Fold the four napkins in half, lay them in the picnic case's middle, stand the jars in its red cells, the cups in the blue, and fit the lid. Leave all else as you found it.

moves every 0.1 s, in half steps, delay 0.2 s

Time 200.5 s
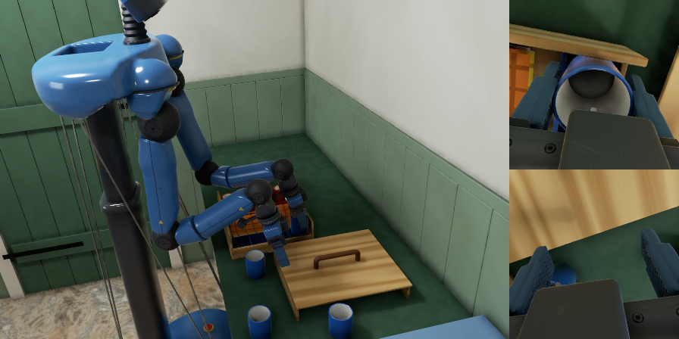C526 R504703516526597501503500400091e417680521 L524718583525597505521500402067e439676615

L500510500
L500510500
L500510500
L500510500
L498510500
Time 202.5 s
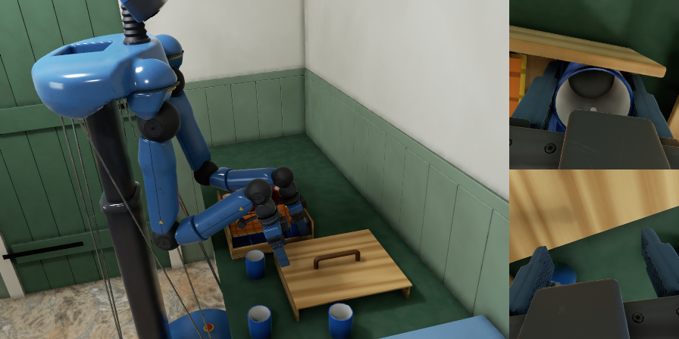C526 R504702516526597501503500400091e417680521 L524726583525597505521500402067e438677616

hold
hold
hold
R502500496500502500500 L498486500
R507500493500504500500 L498468500
R512500485500508500500 L498452500
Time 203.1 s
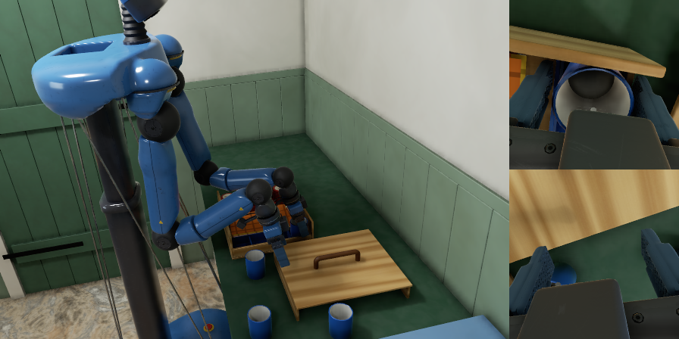C526 R504703516526597501503500400091e417680521 L524726583525597505521500402080e438677616

R517498476500514500500 L494438503502500500504
R524498465500520502500 L478430514
R531500455500526502500 L462430528500502500507
R538500450500532500500 L454458551502506500500
R541500446500534500500 L451486571504512502500
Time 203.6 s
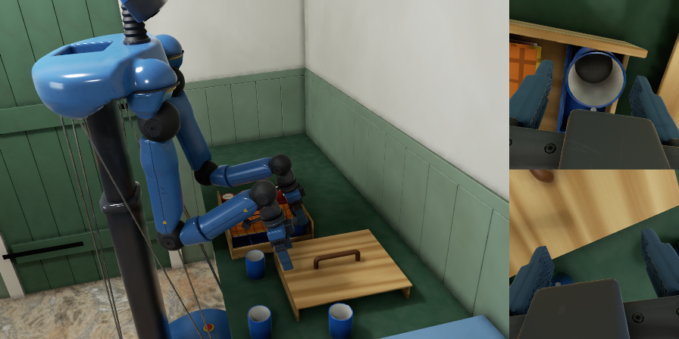C526 R508702511525597498492500400091e422681521 L521712585525597506520501402080e438677616

R540500450500532502500 L454500583506522503500
R536502454500530502500 L459502590506528503500
R533504458500528500500 L461504590508532503500
R531504461500524500500 L463502588510534503503
R526502465500522500500 L466502587510536503500
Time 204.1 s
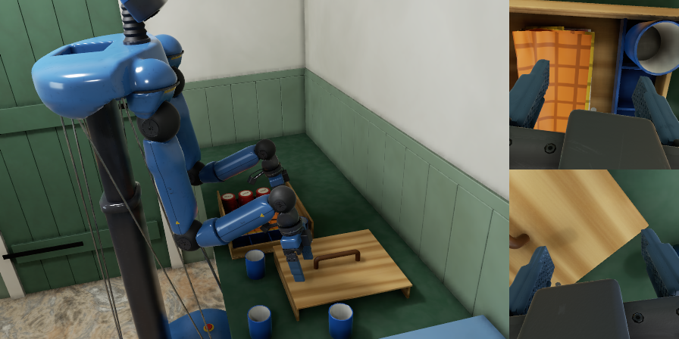C526 R520703496522597491460501408091e437680518 L508706606525597504502504400087e421681626

R524502467500520500500 L468502585510536503500
R524504469500520500500 L468502583510534503500
R524504469500520502500 L468504583510534503500
R524504471500520502500 L466504585510534503500
R524506471500520500500 L466504585510534503500
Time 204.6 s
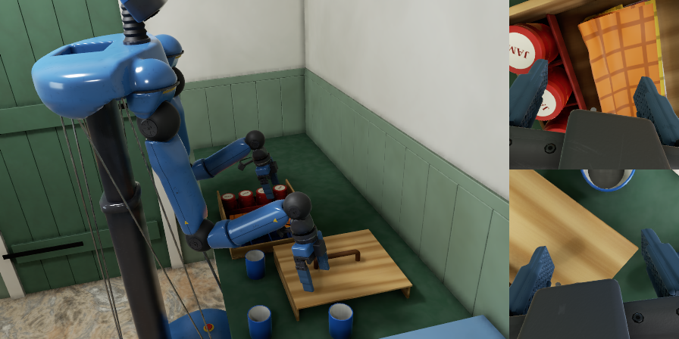C526 R527704486519597488442501418091e446678514 L499707630524597504468512406090e410681628

R524506469500520500500 L464504584510536503500
R522506468500520500500 L464504586510536503500
R522508470500520500500 L464506584510536503500
R521508472500520500500 L466508583510534503500
R519510474500518500500 L466508581510534503500
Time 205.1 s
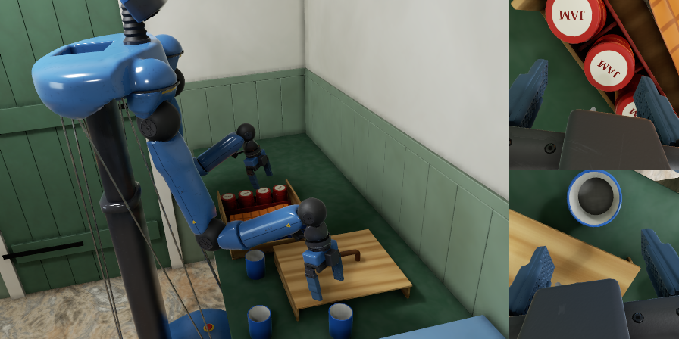C526 R533706479516598485429501430091e453676512 L490708651523597504441517421090e406681625

R517510476500516500500 L466510581510536503500
R514512482500512502500 L467512577510536503500
R512512485500510500500 L469516575510534503500
R510516487500508500500 L469526573510534503500
R507518489500508500500 L472536567507534505500
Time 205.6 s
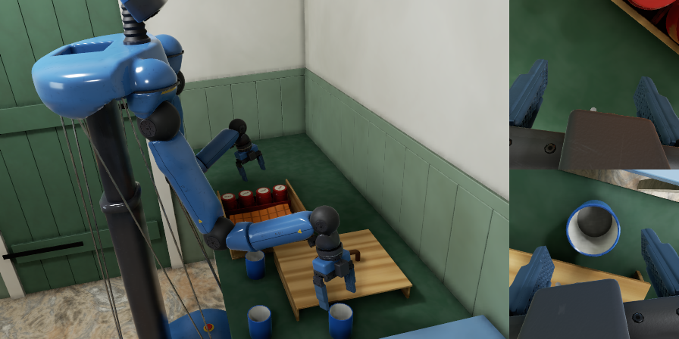C526 R538709471512598483418500443091e459674508 L480711675522597504416521449090e410681624

R505518493500506500500 L477538558508530503500
R502516496 L480536546508526503500
R502512496500502500500 L484528534506518503500
R500510498 L489520523504512500500
R500504498 L495510511502506500500
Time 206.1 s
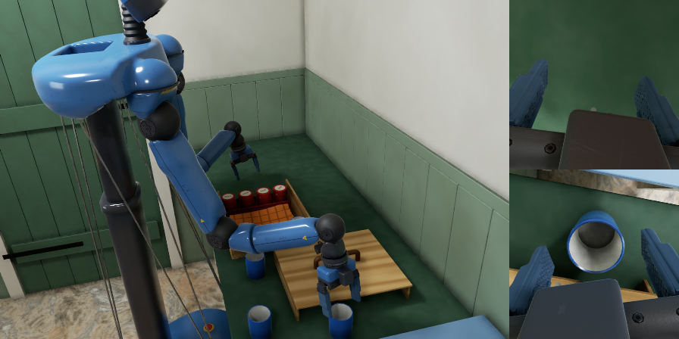C526 R540714469511598482415500447091e460673507 L473720690520598504405521476090e413681627

L498502504502502500500
L500500500
hold
hold
R500508502
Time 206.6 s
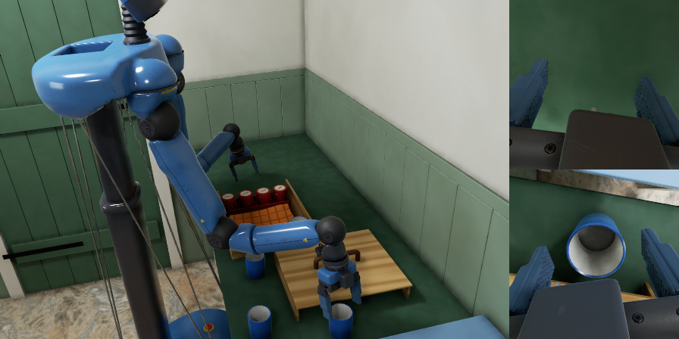C526 R540715469511598482415500448091e461673507 L472722693521598505404521481090e413681627

R500516502
R498526500
R498532498
R498534500
R500532500
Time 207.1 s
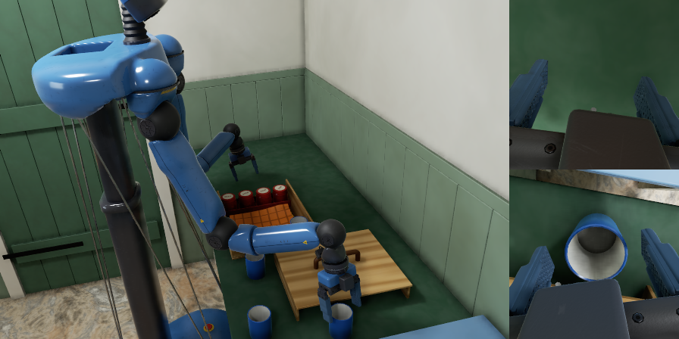C526 R540720469511598482415500448091e460673508 L472722692521598505404521480090e413681627

R500526500
R500518500
R500510500
hold
R500500500
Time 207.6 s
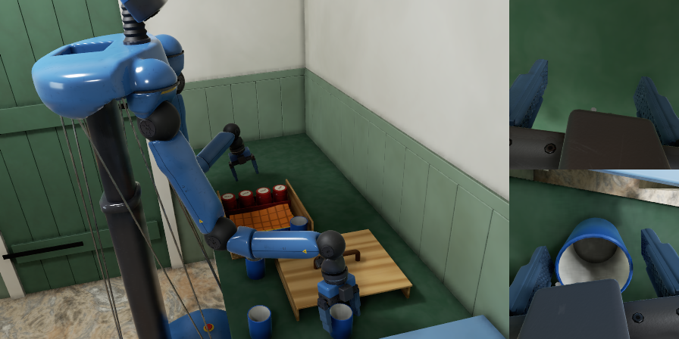C526 R540727469511598482415500448091e459674508 L472722692521598505404521480090e413681627

hold
R500498500500500500496
R500498500
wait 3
R500500500500500500496
hold
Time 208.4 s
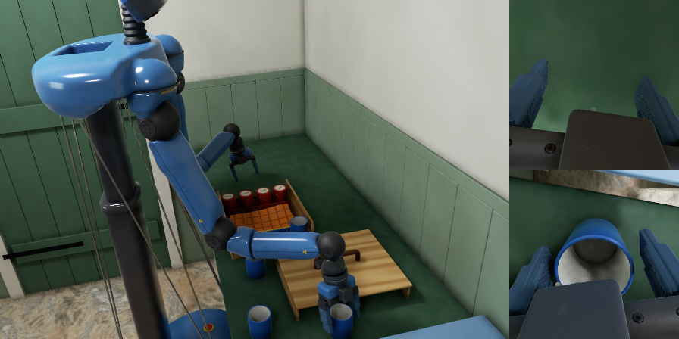C526 R540727469511598482415500448087e459674508 L472722692521598505404521480090e413681627

R500500500500500500496
hold
R500498500500500500496
hold
R500500500500500500496
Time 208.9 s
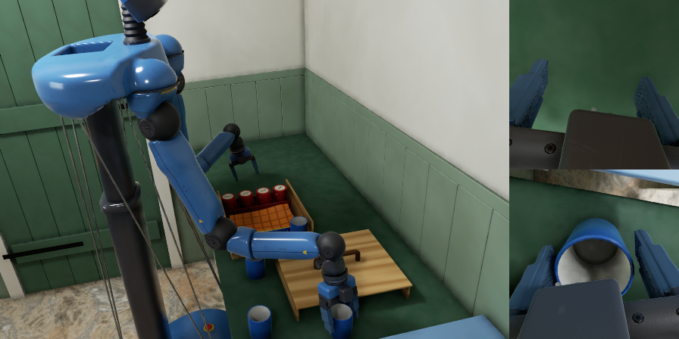C526 R540727469511598482415500448075e459674508 L472722692521598505404521480090e413681627

R498500500
R498500500500500498496
hold
R500500500500500500496
hold
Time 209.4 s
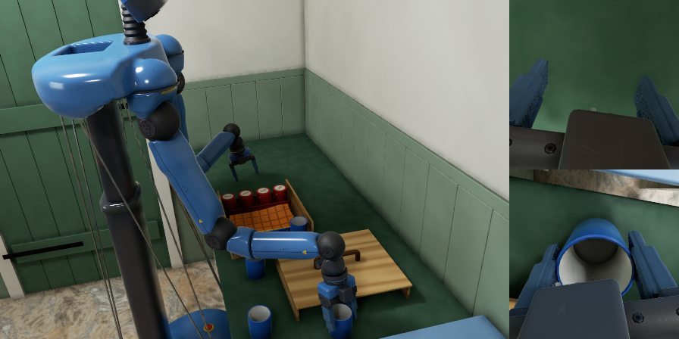C526 R540727469512598482415501448067e458674508 L472722692521598505404521480090e413681627

R500500500500500500496
R500500500500500500505
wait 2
R500486500
R498470500
R498452498
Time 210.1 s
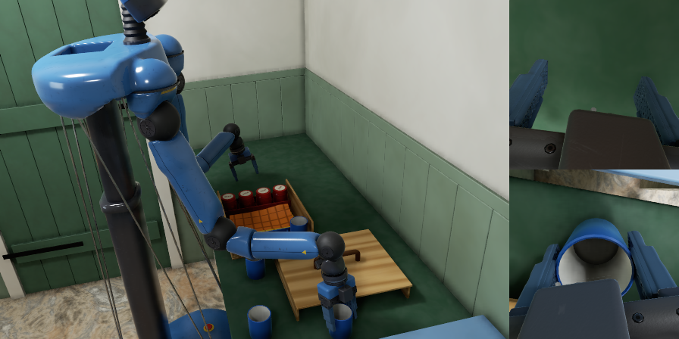C526 R540726469511598482415500448066e459674508 L472722692521598505404521480090e413681627

R496438502500498500500
R484428514500492500500
R470430531500484500500
R458450551500476502500
R449472571500470502500
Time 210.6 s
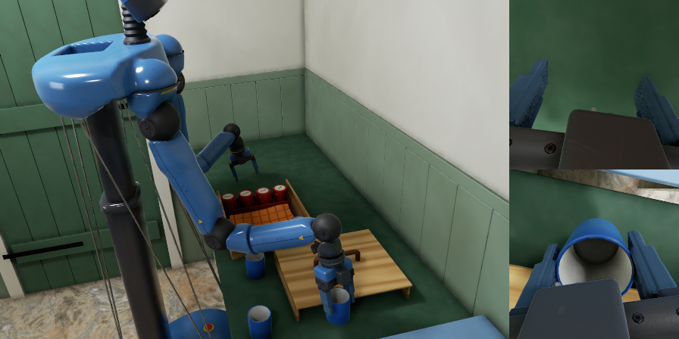C526 R537711471513598483417501444066e458674508 L472722692521598505404521480090e413681627

R446486580500468500500
R448494582500470500500
R450498583502470502500
R452498585502470502500
R455500587500472500500
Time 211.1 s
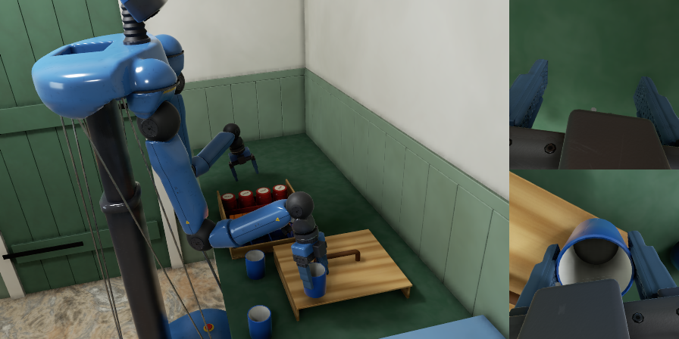C526 R523705493517598487438500422066e441679517 L472722693521598505404521480090e413681627

R461500590500472500500
R467500593502470500500
R475500596502468500500
R481502596502468500500
R483502597500468500500
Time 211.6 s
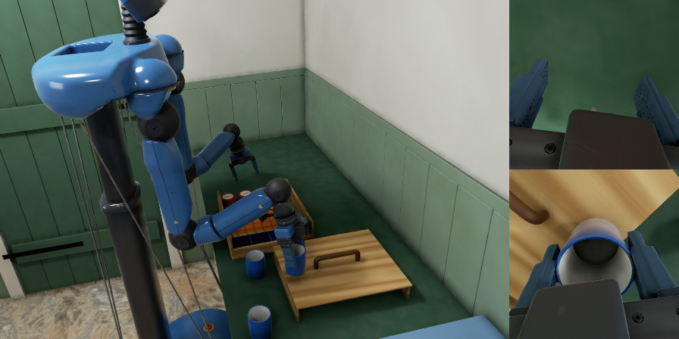C526 R513705518520598492462500408066e429681521 L472722692521598505404521480090e413681627

R483502597500466500500
R482504599502466500500
R484504599502466500500
R486504599502466502500
R486506599502468502500
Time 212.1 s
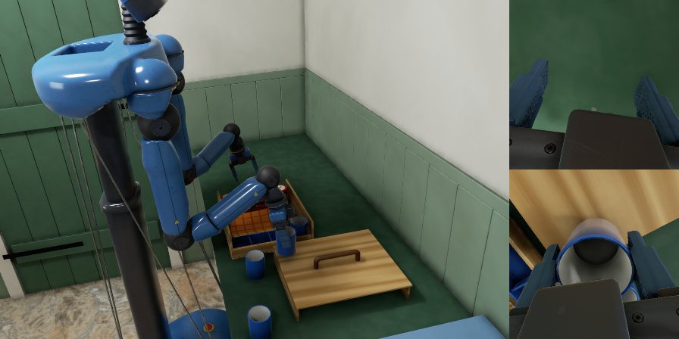C526 R508705544521598498492500400066e427681521 L472722692521598505404521480090e413681627

R488508597502470500500
R490510598500470500500
R491516596500472500500
R494522582502478500500
R499528562502484500500
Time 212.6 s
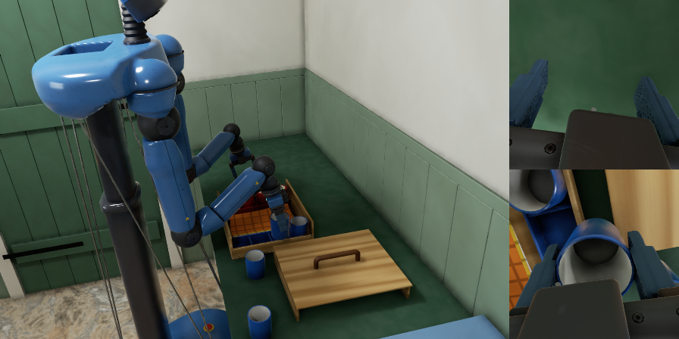C526 R505708570520598504520499402066e432681525 L472722692521598505404521480090e413681627

R500530538502490500500
R500528516
R501516506500498500500
R500504502
hold
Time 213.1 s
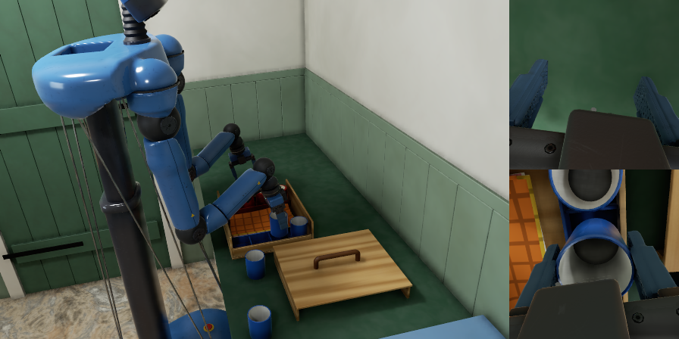C526 R505715580520598506529500404066e434680527 L472722692521598505404521480090e413681627

hold
hold
R502502500
R504506500
R502508500
R500508500
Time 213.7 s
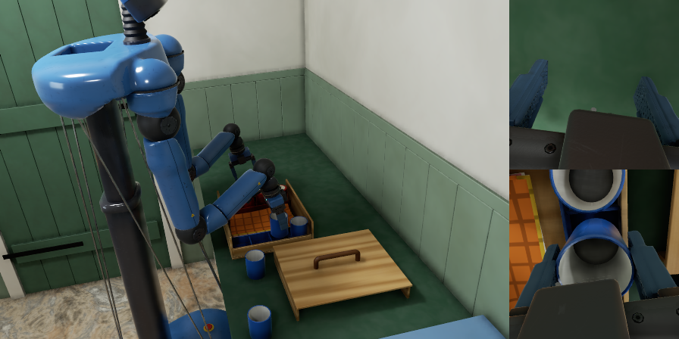C526 R505716580520598506529500404066e434680527 L472722692521598505404521480090e413681627

R500510500
R500510500
R498510500
R498510500
R500510500
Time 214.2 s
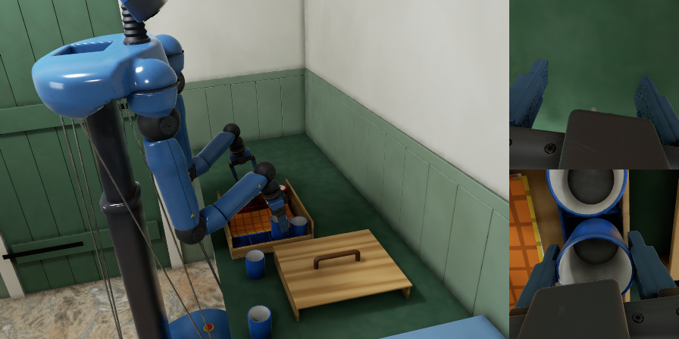C526 R505718580520598506529500404066e434680527 L472722692521598505404521480090e413681627

R500510500
R500510498
R500512498
R500512500
R500510500502500498500
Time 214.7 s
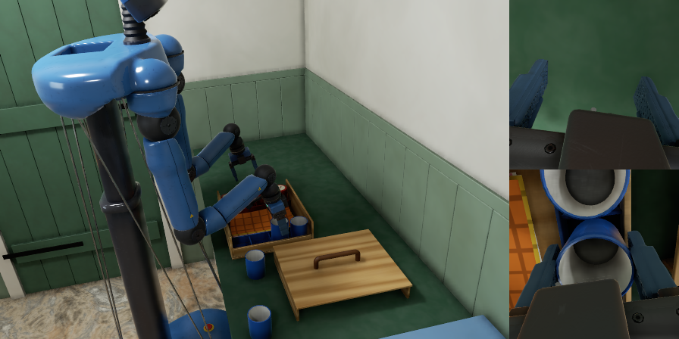C526 R505722580520598506529500404066e433680526 L472722692521598505404521480090e413681627

R498508500
R498510500500500500500
R500510500
R502508500
R500504500
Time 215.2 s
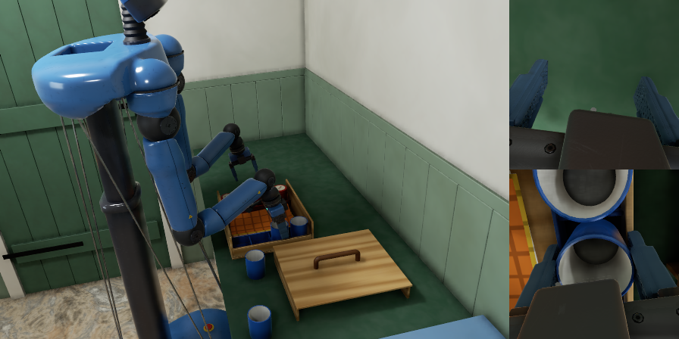C526 R505725580520598507529500404066e432681526 L472722692521598505404521480090e413681627

R500500500
hold
hold
hold
hold
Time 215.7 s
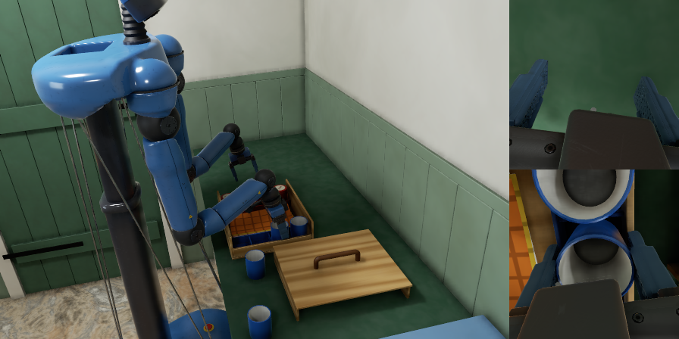C526 R505725580520598506529500404066e432681526 L472722692521598505404521480090e413681627

hold
R500500500500500500514
hold
hold
hold
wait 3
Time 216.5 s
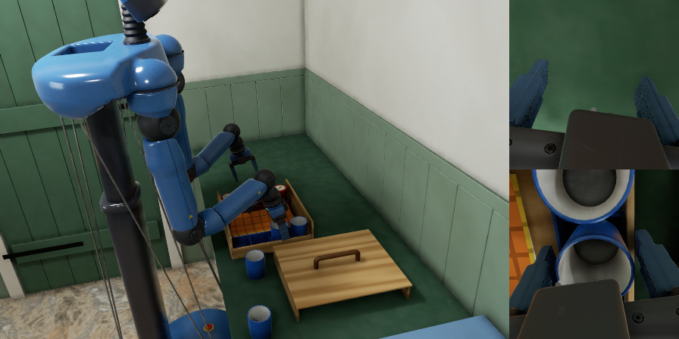C526 R505725580520598506529500404080e432681526 L472722692521598505404521480090e413681627

hold
R500488500
R500474500
R500462500
R498452498500500500504
R490446483
R482448464500500500506
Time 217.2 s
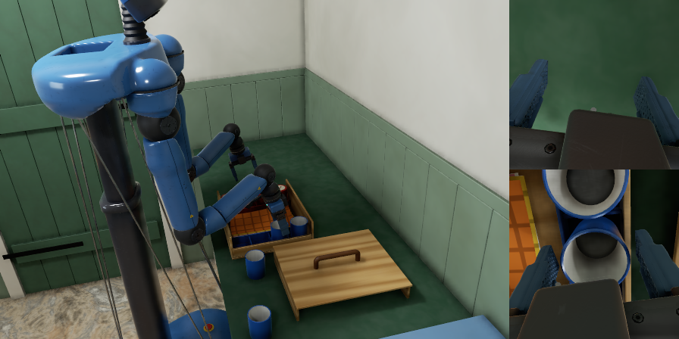C526 R505717580520598507529500404080e433680527 L472722692521598505404521480090e413681627

R472468446500502502500
R465490435500504502504
R460502431498506502500
R460502431498506504500
R462502431498508504500
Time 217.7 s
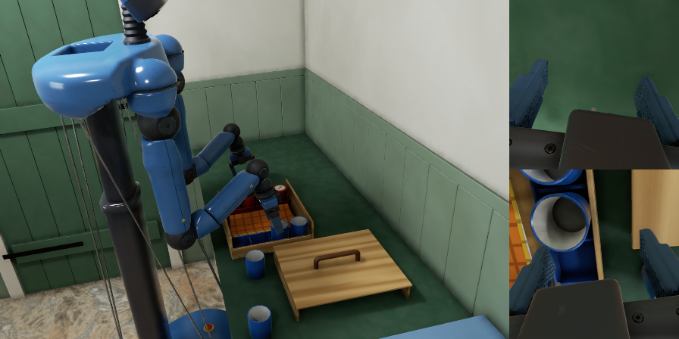C526 R498710567520598506527501404088e427681521 L472722692521598505404521480090e413681627

R462504431498508502500
R462504431500506502500
R462506433500504502503
R466514444
R475520459
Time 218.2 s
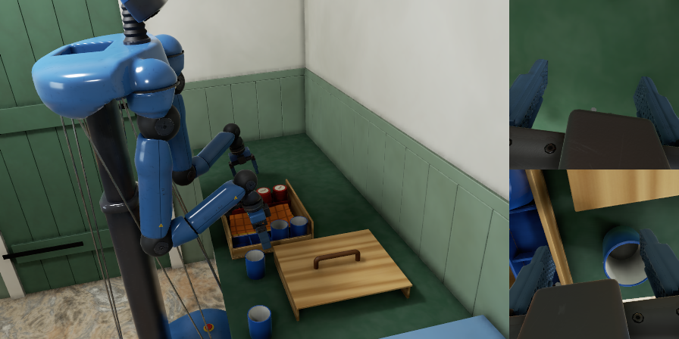C526 R486711546517598504521501402088e407678512 L472722692521598505404521480090e413681627

R483520472
R488516480
R495510489
hold
R500500500
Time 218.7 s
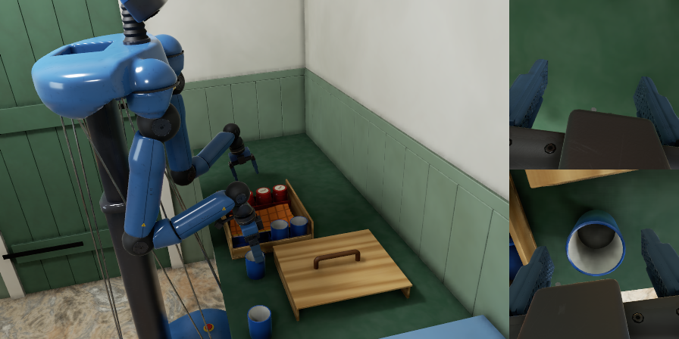C526 R482716539517598504521500402091e398676511 L472722693521598505404521480090e413681627

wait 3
R500506500
R500516500
R500524500
R500530500
R500534500
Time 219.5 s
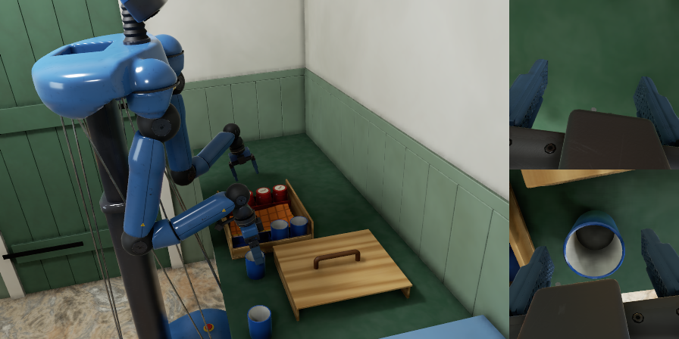C526 R482717539517598504520500402091e398676511 L472722692521598505404521480090e413681627

R498532500
R498526500
R500518500
R502508500
R500502500
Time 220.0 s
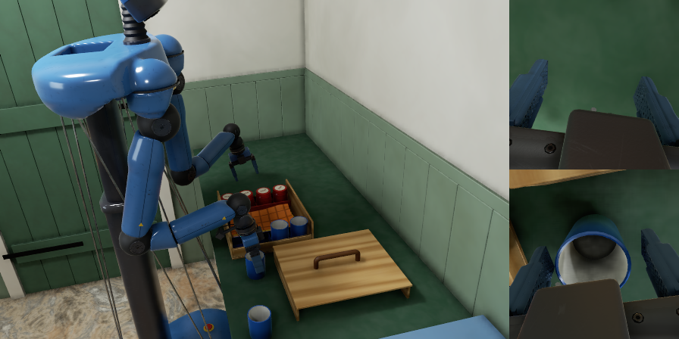C526 R482726539517598504520500402091e396675511 L472722692521598505404521480090e413681627

hold
hold
R500500500500500502496
hold
hold
R500500500500500500496
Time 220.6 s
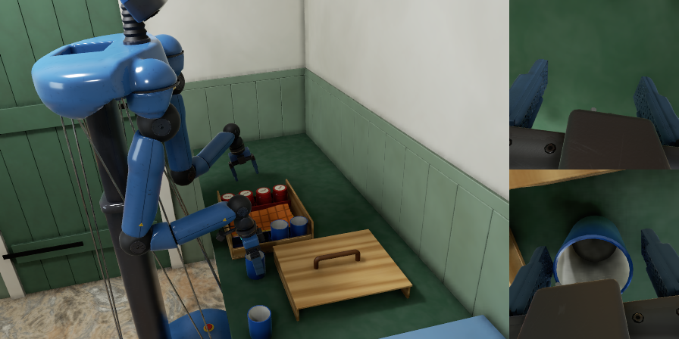C526 R482727539516599504520500402087e397675511 L472722692521598505404521480090e413681627

hold
R500498500500500500496
hold
R500500500500500500496
hold
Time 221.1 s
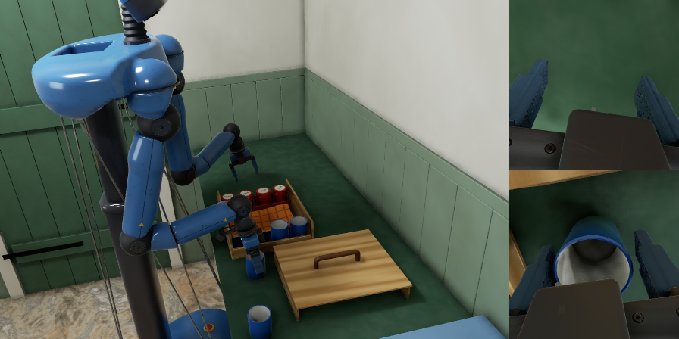C526 R482727539516599504520500402079e397675511 L472722692521598505404521480090e413681627

R500500500500500500496
hold
R500500500500500500496
hold
R500500500500500500496
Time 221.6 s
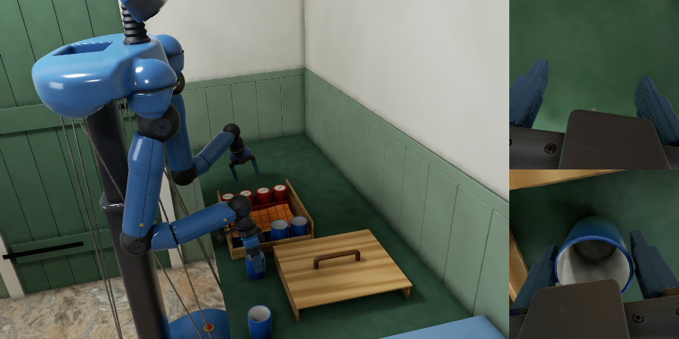C526 R482727539516599504520500402067e397675511 L472722692521598505404521480090e413681627

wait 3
R500498498500500500496
hold
R498500500
hold
R500498500500500500505
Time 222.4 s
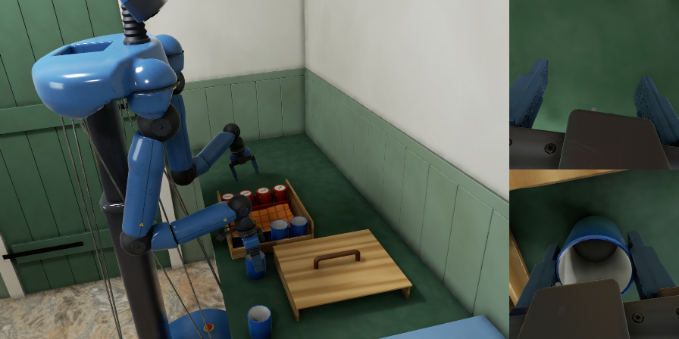C526 R482727538516599504520500402066e397675511 L472722692521598505404521480090e413681627

R500490500
R500480500
R500470502
R498460504
R493454511
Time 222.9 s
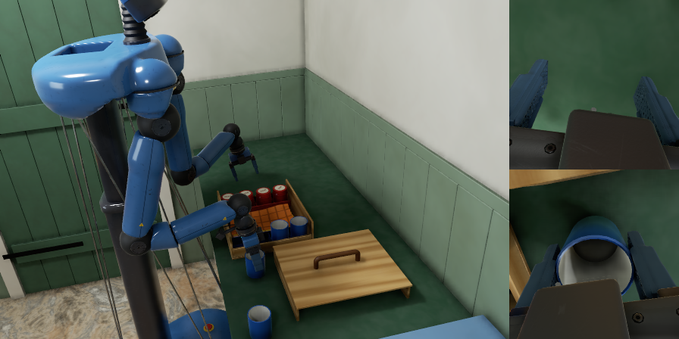C526 R482724538516599504520500402066e397676511 L472722692521598505404521480090e413681627

R489454521
R484464536500498500500
R478478548500496500500
R478490554500494500500
R479496558500494500500
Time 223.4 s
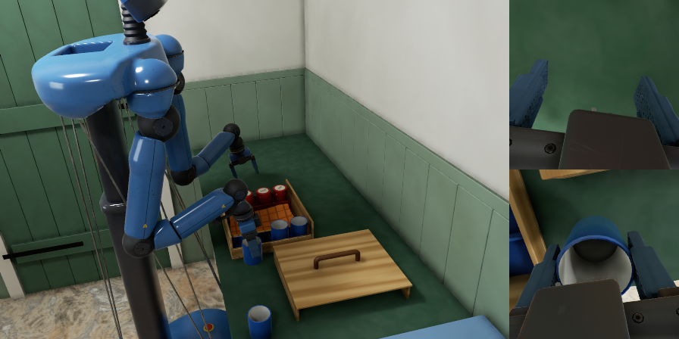C526 R479713545517599504521500402066e401676507 L472722692521598505404521480090e413681627

R479498558500494500500
R479498556
R479500558502496500500
R479502556502496500500
R482506548
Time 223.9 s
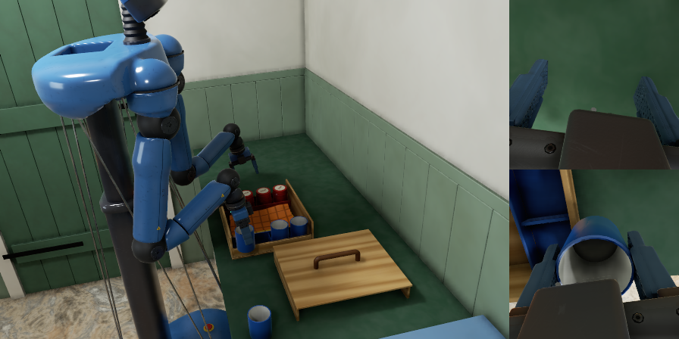C526 R473713560517598504526499403066e410678504 L472722692521598505404521480090e413681627

R487508539500498502500
R491506529
R491504521502498500500
hold
R500500502
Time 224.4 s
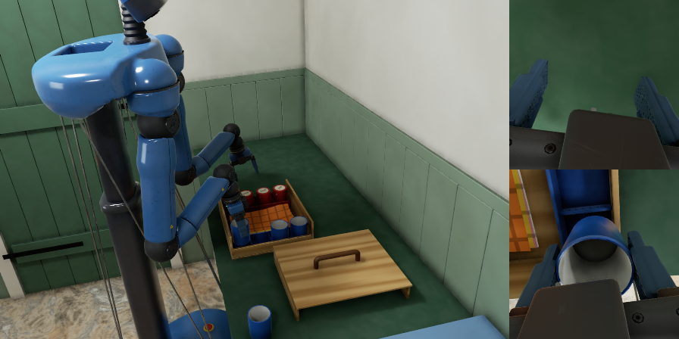C526 R469714572516599504528499404066e416679506 L472722693521598505404521480090e413681627

hold
hold
hold
R498502500
R496506498
R496508498
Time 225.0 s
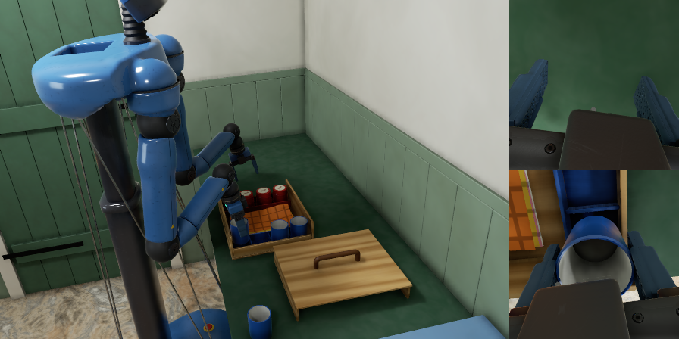C526 R469715572516599505528500404066e416679506 L472722693521598505404521480090e413681627

R498508500
R500510500
R500512500
R500510500
R500510500
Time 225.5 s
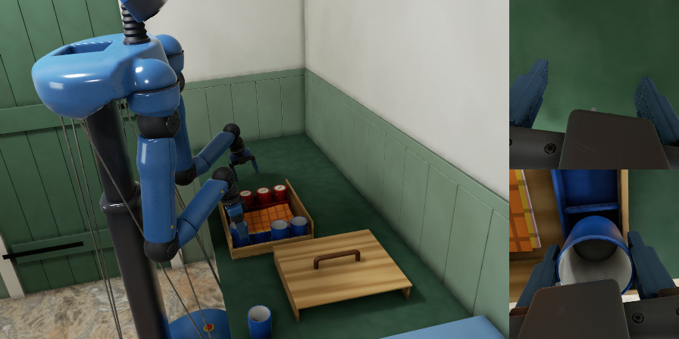C526 R468717572516599505528500404066e415679505 L472722692521598505404521480090e413681627

R500510498
R500510498
R500510500
R500510502
R498510500
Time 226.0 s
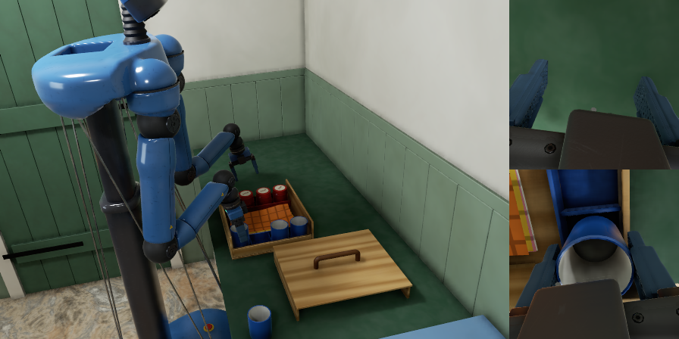C526 R468721572516599505528500404066e415679504 L472722692521598505404521480090e413681627

R498510500
R500510500
R500510500
R500510500
R500510500
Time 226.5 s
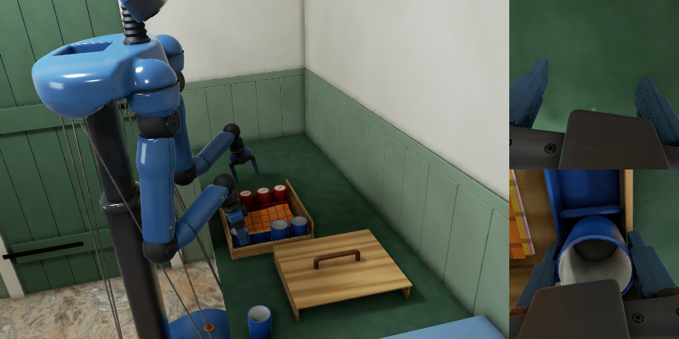C526 R468724572516599505528500404066e415678504 L472722692521598505404521480090e413681627

R500506500
R500498500
hold
hold
R500500500
hold
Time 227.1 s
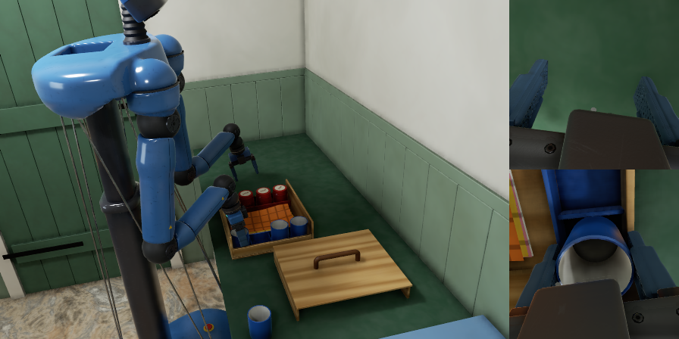C526 R468725572516599505528500404066e415678503 L472722692521598505404521480090e413681627

hold
R500500500500500500514
hold
hold
hold
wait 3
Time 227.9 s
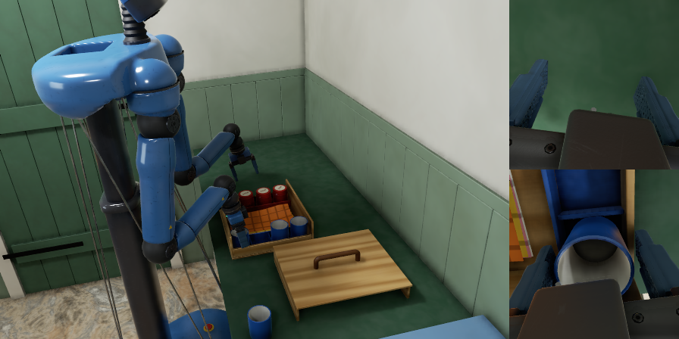C526 R468725572516599505528500404080e415678504 L472722692521598505404521480090e413681627

hold
R500486500
R500472500
R502458500
R504448496500500500504
R515450476
R526460449500500502506
